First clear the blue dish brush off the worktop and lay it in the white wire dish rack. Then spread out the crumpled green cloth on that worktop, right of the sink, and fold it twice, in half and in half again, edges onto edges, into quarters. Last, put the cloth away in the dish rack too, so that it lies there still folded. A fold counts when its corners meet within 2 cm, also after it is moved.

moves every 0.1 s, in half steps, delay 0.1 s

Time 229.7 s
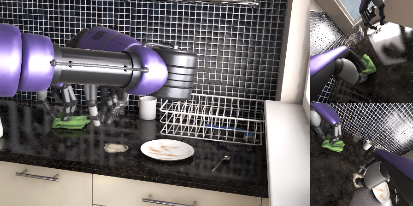C516 R456621628500600500542500591024t526556717i541607719m511607719r483570616l462569604e509545495 L402641694518598500402518501015t526440717i542398720m511399720r483430616l463431604e235565674

Lt500496500i500506499m500506499
Lt500496500i500506500m500507499
Lt500495500i500506500m500506499
Lt500495500i499506500m500506500
Lt500494499i499507499m499502499
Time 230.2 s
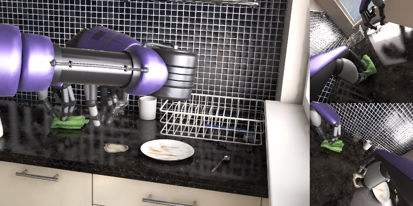C516 R456621628500600500542500591024t526556717i541607719m511607719r483570616l462569604e509545495 L402640694518598500402518501006t526437718i542404720m512404720r483430616l463431604e235565674

Lt500494498i499505498m499504498
Lt501485496i498509497m499509496r500499496l501500497
Lt502477493i497512496m499513495r500500495l501499495
Lt503475492i497513496m499513494r500500495
Lm499513494r500500495l501499496
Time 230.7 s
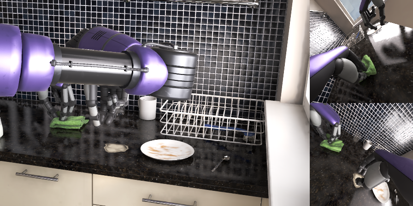C516 R456621628500600500542500591024t526556717i541607719m511607719r483570616l462569604e509545495 L402640693518598500402518501001t525434718i541408720m511406720r483430611l463431600e235565674

Lt503475492m499513494r500499495l501499496
L495500496r500499495l501499496
Lr500499495l500499496
Li497512495m499514493r500499495l500499496
L497500495r499499495l500499496
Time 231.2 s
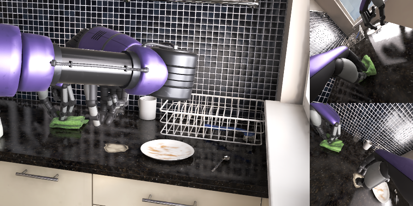C516 R456621628500600500542500591024t526556717i541607719m511607719r483570616l462569604e509545495 L402640694518598500402518501000t526434718i542408720m511406720r483429604l463429594e235565674

Lr499499496l500499496
Lm498514494r499498497l500499497
Lr500498498l500499498
Lr500498498
Lr500497498
L497490495
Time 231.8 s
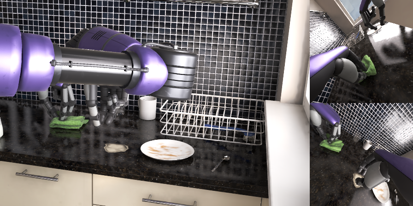C516 R456621628500600500542500591024t526556717i541607719m511607719r483570616l462569604e509545495 L402640693518598500402518501000t525434718i542409720m511406720r483426598l462427589e235565674

L497472495499500503500r499498499
L501456493498500505500
L510448493498502505500
L516446492501502506500
L520448492499502507500e559380570
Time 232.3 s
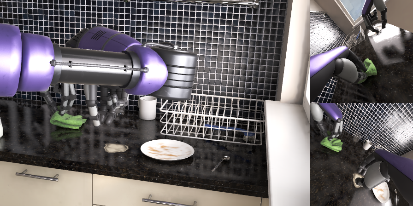C516 R456621628500600500542500591024t526556717i541607719m511607719r483570616l462569604e509545495 L404630693514599500401514501000t525434718i542409719m511407720r482425598l461427589e239560678

L520450492499502507500e565352572
L516454496501502506500e563338564
L514460497500500504500e561334552
L514466497e563338544
L517466498500498500500e569342536
